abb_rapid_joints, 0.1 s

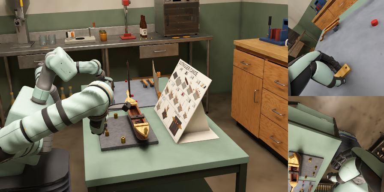R joints 100 130 -56 96 -67 134 -93, 403 -385 232, 31 93 -20, -43 -5 -90, 20, tips 13 23 105, 20 55 105, 5 56 105. L joints 122 128 -99 107 96 -70 66, 498 581 21, 0 0 -100, -82 -58 0, 17, tips 12 -22 105, 20 -52 106, 5 -52 105. Torso joints 46. Base. Camera 357 -1330 626, 17 93 -32, 98 -20 -5
T_ROB_R: MoveAbsJ [99.9,130.1,-55.7,95.7,-67.4,133.8,-93.3], vmax, fine, tool0;
T_ROB_R: g_MoveTo 20.0;
T_ROB_R: Set_thumb [12.6,22.9,104.7];
T_ROB_R: Set_index [19.9,55.2,105.4];
T_ROB_R: Set_middle [5.2,55.8,105.4];
T_ROB_L: MoveAbsJ [122.2,128.5,-99.4,107.5,95.9,-70.2,65.6], vmax, fine, tool0;
T_ROB_L: g_MoveTo 17.2;
T_ROB_L: Set_thumb [12.3,-21.8,105.1];
T_ROB_L: Set_index [20.4,-51.8,105.5];
T_ROB_L: Set_middle [5.0,-51.6,105.4];
Set_torso [45.7];
Set_base [0.0,0.0,0.0];

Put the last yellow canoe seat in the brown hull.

T_ROB_R: MoveAbsJ [99.9,130.1,-55.6,95.7,-67.4,133.8,-93.2], vmax, fine, tool0;
T_ROB_R: g_MoveTo 20.1;
T_ROB_R: Set_thumb [12.7,22.9,104.8];
T_ROB_R: Set_middle [5.2,56.0,105.5];
T_ROB_L: MoveAbsJ [122.2,128.5,-99.5,107.5,95.6,-69.9,65.6], vmax, fine, tool0;
T_ROB_L: g_MoveTo 1.4;
T_ROB_L: Set_thumb [13.3,-35.6,101.2];
T_ROB_L: Set_index [19.4,-47.8,103.6];
T_ROB_L: Set_middle [5.0,-48.8,103.8];
Set_base [0.0,-0.2,0.0];
